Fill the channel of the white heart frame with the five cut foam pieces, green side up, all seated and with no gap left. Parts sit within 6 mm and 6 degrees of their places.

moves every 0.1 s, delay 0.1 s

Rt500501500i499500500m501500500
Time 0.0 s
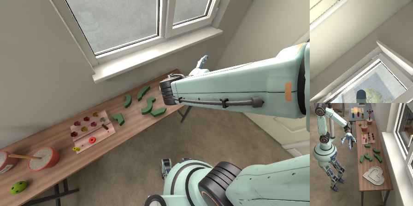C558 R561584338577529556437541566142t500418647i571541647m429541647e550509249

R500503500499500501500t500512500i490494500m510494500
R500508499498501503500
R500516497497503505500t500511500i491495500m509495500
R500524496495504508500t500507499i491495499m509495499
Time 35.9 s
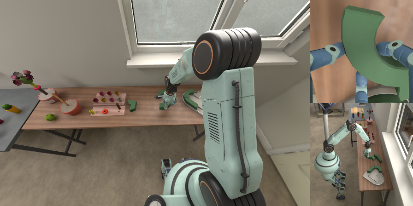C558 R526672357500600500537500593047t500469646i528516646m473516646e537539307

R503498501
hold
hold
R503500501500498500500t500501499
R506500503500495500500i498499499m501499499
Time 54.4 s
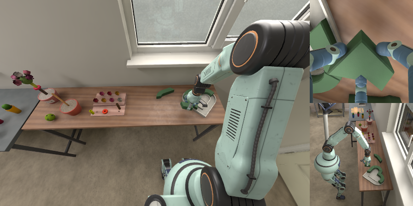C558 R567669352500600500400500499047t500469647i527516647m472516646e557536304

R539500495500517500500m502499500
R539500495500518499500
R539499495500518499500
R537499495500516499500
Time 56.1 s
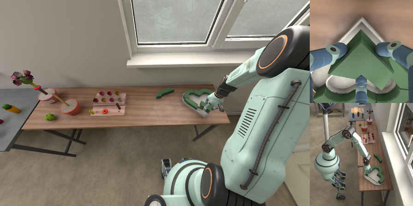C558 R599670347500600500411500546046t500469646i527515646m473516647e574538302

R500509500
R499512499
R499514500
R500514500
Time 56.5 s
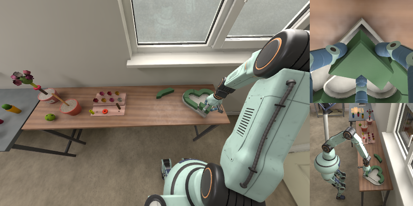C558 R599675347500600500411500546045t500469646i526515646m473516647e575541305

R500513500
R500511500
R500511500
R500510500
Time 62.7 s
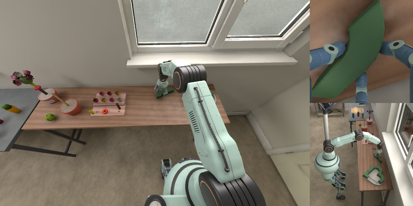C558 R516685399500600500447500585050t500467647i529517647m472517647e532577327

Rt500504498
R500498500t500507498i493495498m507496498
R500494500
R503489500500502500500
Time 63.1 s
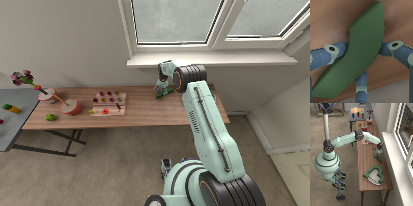C558 R516685399500600500447500585047t500468646i527516646m473516646e532577327

R506483500500505500500i494495498
R512481499500509500500
R517482497500513500500
R520484497500515500500
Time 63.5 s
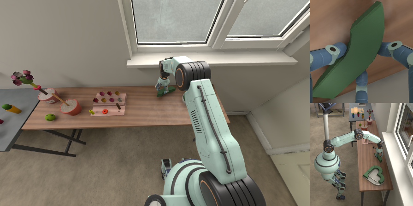C558 R519679399500600500454500589045t500469646i527516646m475515646e533572325

R521485498500516499500
R518487498500514499500
R513491498499510500500m503497499
R508495499499506500500
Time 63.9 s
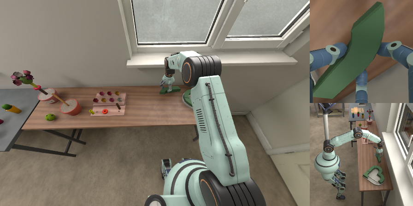C558 R528672397500600500476500597043t500469646i526515646m476514646e538564323

hold
R500500500
hold
hold
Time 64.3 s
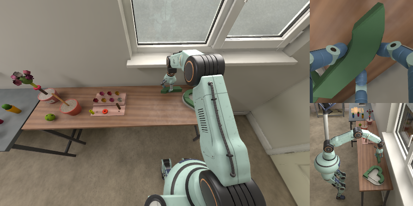C558 R530671397500600499480501598042t500470646i526515646m476514646e539564323

R503500500501502500500i497496499m502499499
R506500499501505500500t500503499m501499500
R511499498500508500500i498496499
R516498499500512500500i498497499m500499500
R520498498500515500500
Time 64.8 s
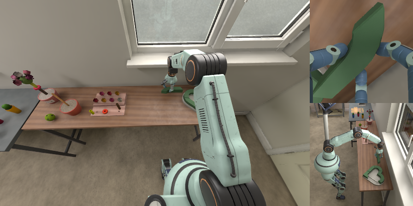C558 R533671396500600500489500599042t500470646i526514646m476514646e541563323

R523499497500517500500m500500499
R524499497500518500500
R524499497500518500500i498498499
R524498497500518499500
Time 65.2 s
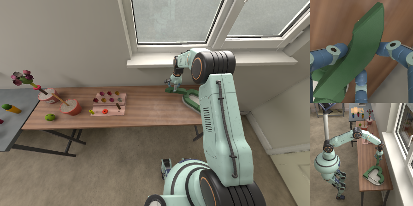C558 R542670395500600500511500599042t500470646i526514646m475514645e545561322

R524498498500518499500i497498500m500499501
R523499498500517500500m502499500
R523499497500518500500
R524498497500518500500i497498499
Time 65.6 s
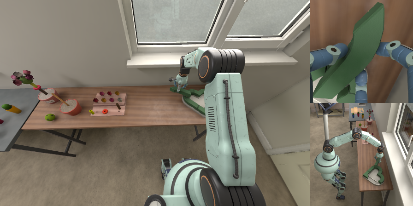C558 R552670394500600500538500593042t500471646i526514646m475514646e550559321

R524498497499518500500
R524499497499518499500
R524499497500518499500
R524499497500517500500
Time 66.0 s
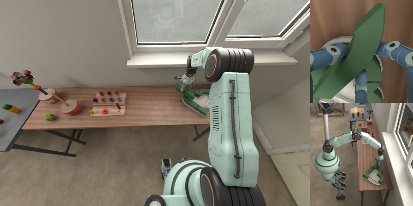C558 R563669392500600500562500579041t500471646i525514646m476514646e555558321

R523499497500517500500
R524499497500518500500
R524498497500518499500
R524498497500518499500
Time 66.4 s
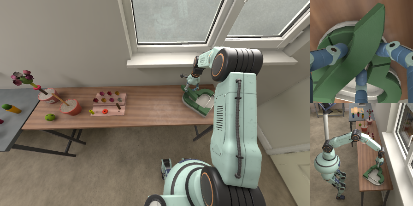C558 R573668391500600500581500559041t500471646i525514646m476513646e561558320

R524498498500518500500
R524499498500518500500
R524499497500518500500
R523499497500518499500
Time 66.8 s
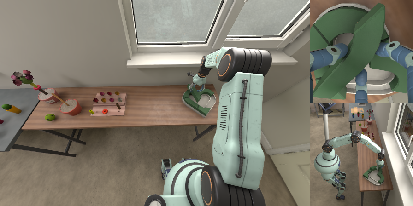C558 R584668389500600500594500535041t500471646i525514646m476513646e566558319

R524498497500518499500
R524499497500518500500
R524499497500518500500
R523499497500517500500
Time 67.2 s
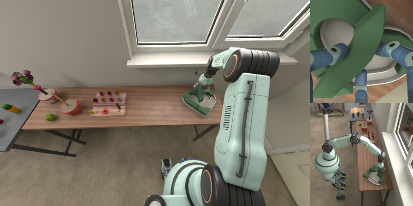C558 R594667388500600500600500508041t500471646i525514646m476513646e571558318

R524499497500517500500t500503500i497498499m502499500
R524499498500518499500
R524498498500518499500m501499500
R523498497500518500500i497497499m501499500
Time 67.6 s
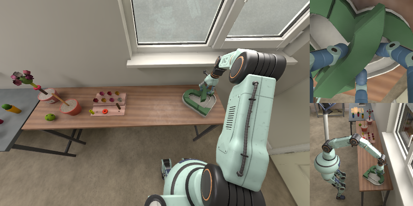C558 R605667386500600500598500481040t500471646i525514646m477513646e576560317

R523499497500517500500t500503499i496497499
R521499497500515500500m502499499
R517499498500513499500
R512499499500510499500
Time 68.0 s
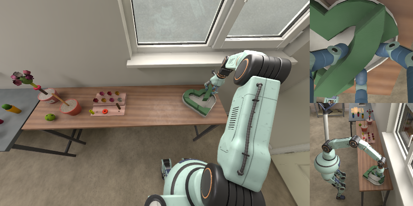C558 R616666385500600500589500454039t500472646i525514646m477513646e582562316

R508499499500506500500
R504500499500503500500
hold
hold
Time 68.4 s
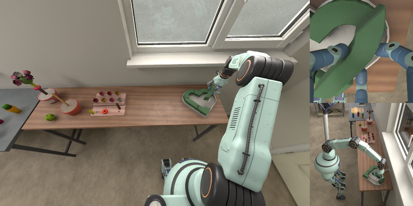C558 R619666384500600500585500447039t500472646i524514646m478513645e583562316

hold
R503501496t500505499i495496498m503497499
R506502490501500501500
R510504482502500501500
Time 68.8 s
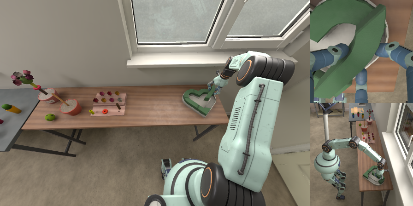C558 R620666382500600501585501447037t500472646i524514646m478512645e584561315

R514507476502499500500
R512508479502499500500t500503499i496497499m501498500
R509508485i497497499m500499500
R505509492t500502499i498498499m499500500
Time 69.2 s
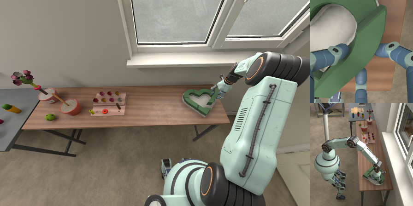C558 R625670374500600504585502448037t500472646i524514646m478512646e587557312

R502509498t500501500i499498500m499500500
R500511500i500499500
R500513500t500502500i499498500
R500515500i498498499m501500500
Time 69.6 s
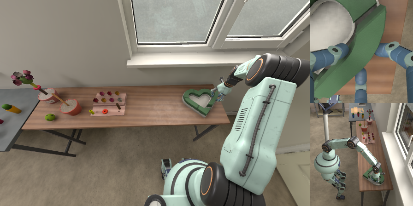C558 R625674373500600503585502448039t500472647i524514646m477512646e588560313

R500515500
R499514500i499499500m500501501
R499511500t500501500
R500510500
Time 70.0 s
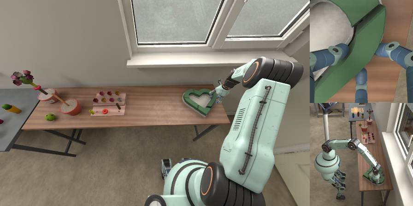C558 R625680373500600503585502448039t500472647i525514647m477513646e589564314

R500509500
R500508500
R500506500i500499500m499500500
hold
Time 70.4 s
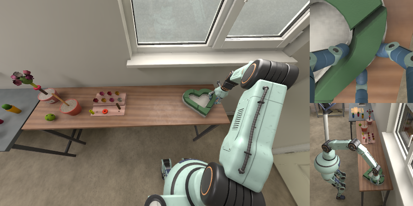C558 R625683373500600503585502448039t500472647i524514647m477514647e589565315

hold
hold
R500501500500500501500t500500499
R500500500t500501500i500501500
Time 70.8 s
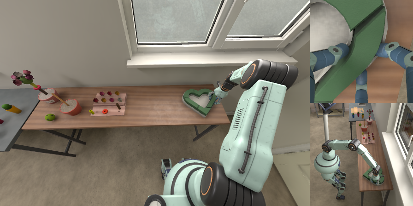C558 R625684373499600504585502448039t500472647i524514647m476514647e589566315

R500499500500500500500t500498500i502501500m498501500
Rt500496500i504502500m496502500
R500497500t500489500i509505500m491505500
R500492500t500479500i519510500m482510500
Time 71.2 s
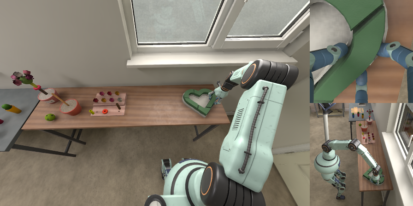C558 R625683373499600504585503448044t500469647i526516647m474515647e589566315

R499482500t500476500i522512500m479512500
R499472500501500499500i517509500
R498461500502500498500
R496454501503500498500
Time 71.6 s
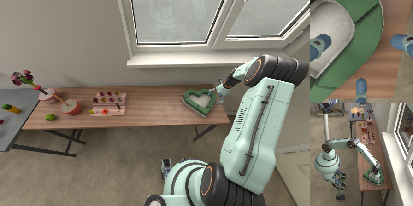C558 R625674373500600505585502448092t500445647i547527647m454527647e588560313

R494450501504500498500m498501500
R493450500504500498500
R491457500506500497500
R488467501508500495500
